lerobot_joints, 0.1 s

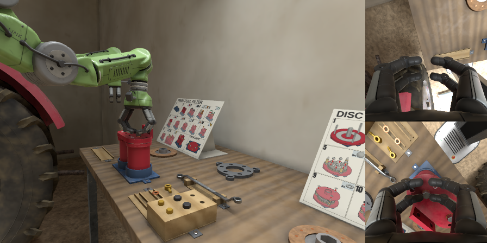R joints -25 -3 54 54 118 147 6, 465 -30 957, -10 -10 -99, -75 66 1, 8, tips 18 -12 131, 18 12 131, -18 14 131, -18 -14 131. L joints 30 15 58 34 51 -136 97, 529 458 1032, 0 0 -100, -24 -97 0, 15, tips 19 15 131, 18 -16 131, -18 -15 131, -18 16 131. Torso joints 823. Base. Camera 195 -734 1109, 54 83 -14, 84 -54 2
{"right_j1.pos": -25.3, "right_j2.pos": -2.7, "right_j3.pos": 53.7, "right_j4.pos": 53.9, "right_j5.pos": 117.6, "right_j6.pos": 146.9, "right_j7.pos": 6.2, "right_grip.pos": 6, "right_thumb_x.pos": 18.4, "right_thumb_y.pos": -12.1, "right_thumb_z.pos": 130.9, "right_index_x.pos": 18.4, "right_index_y.pos": 12.0, "right_index_z.pos": 130.7, "right_middle_x.pos": -18.4, "right_middle_y.pos": 13.7, "right_middle_z.pos": 131.0, "right_ring_x.pos": -18.4, "right_ring_y.pos": -13.6, "right_ring_z.pos": 131.2, "left_j1.pos": 30.2, "left_j2.pos": 14.9, "left_j3.pos": 57.7, "left_j4.pos": 34.2, "left_j5.pos": 51.4, "left_j6.pos": -136.4, "left_j7.pos": 97.5, "left_grip.pos": 12, "left_thumb_x.pos": 18.7, "left_thumb_y.pos": 15.5, "left_thumb_z.pos": 130.7, "left_index_x.pos": 18.4, "left_index_y.pos": -15.5, "left_index_z.pos": 131.0, "left_middle_x.pos": -18.4, "left_middle_y.pos": -15.4, "left_middle_z.pos": 130.6, "left_ring_x.pos": -18.4, "left_ring_y.pos": 15.7, "left_ring_z.pos": 130.8, "t1.pos": 823.4, "forward.pos": 0.0, "left.pos": 0.0, "turn_left.pos": 0.0}

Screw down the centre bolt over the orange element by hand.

{"right_j1.pos": -25.3, "right_j2.pos": -2.6, "right_j3.pos": 53.5, "right_j4.pos": 54.0, "right_j5.pos": 117.6, "right_j6.pos": 146.9, "right_j7.pos": 6.6, "right_grip.pos": 1, "right_thumb_x.pos": 18.4, "right_thumb_y.pos": -9.1, "right_thumb_z.pos": 130.9, "right_index_x.pos": 18.4, "right_index_y.pos": 7.0, "right_index_z.pos": 130.7, "right_middle_x.pos": -18.4, "right_middle_y.pos": 13.9, "right_middle_z.pos": 129.7, "right_ring_x.pos": -18.4, "right_ring_y.pos": -12.6, "right_ring_z.pos": 130.9, "left_j1.pos": 30.2, "left_j2.pos": 15.0, "left_j3.pos": 57.7, "left_j4.pos": 34.2, "left_j5.pos": 51.4, "left_j6.pos": -136.3, "left_j7.pos": 97.5, "left_grip.pos": 12, "left_thumb_x.pos": 18.7, "left_thumb_y.pos": 15.9, "left_thumb_z.pos": 130.7, "left_index_x.pos": 18.4, "left_index_y.pos": -15.6, "left_index_z.pos": 130.9, "left_middle_x.pos": -18.4, "left_middle_y.pos": -14.7, "left_middle_z.pos": 130.6, "left_ring_x.pos": -18.4, "left_ring_y.pos": 15.8, "left_ring_z.pos": 130.8, "t1.pos": 823.3, "forward.pos": 0.0, "left.pos": -0.1, "turn_left.pos": 0.0}
